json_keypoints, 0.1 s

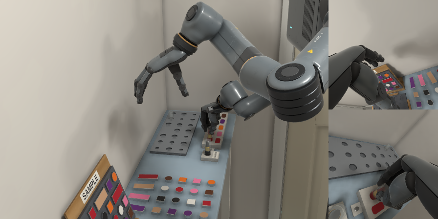R 332 -291 55, 4 -8 -100, 40 -91 9, 10, tips 16 34 122, 25 60 125, 6 61 124, -14 43 56. L 512 77 364, 0 0 -100, -100 0 0, 96, tips 17 13 122, 29 -106 123, 6 -107 125, -18 -107 121. Base. Camera 552 1168 821, -4 -91 -42, -100 6 -4
{"right": {"points": [327.5, -281.0, 174.5, 326.1, -276.8, 53.6, 338.2, -304.3, 56.2], "thumb": [15.8, 33.5, 122.5], "index": [24.6, 59.5, 124.7], "middle": [5.6, 60.7, 124.5], "ring": [-13.6, 43.1, 55.8]}, "left": {"points": [511.8, 77.4, 483.9, 454.0, 77.1, 363.9, 570.0, 77.1, 364.0], "thumb": [16.9, 12.6, 122.0], "index": [29.1, -106.0, 123.5], "middle": [5.6, -106.9, 124.6], "ring": [-18.0, -107.0, 121.0]}, "base": [0.0, 0.0, 0.000]}

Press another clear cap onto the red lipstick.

{"right": {"points": [326.1, -283.5, 160.5, 325.5, -283.1, 40.1, 333.5, -301.5, 41.6], "thumb": [23.8, 77.5, 95.5], "index": [22.6, 33.6, 111.7], "middle": [5.6, 35.7, 110.5], "ring": [-13.6, 43.1, 56.7]}, "left": {"points": [514.1, 75.2, 483.3, 456.1, 75.2, 363.4, 572.1, 75.1, 363.3]}, "base": [-0.1, 0.0, 0.000]}
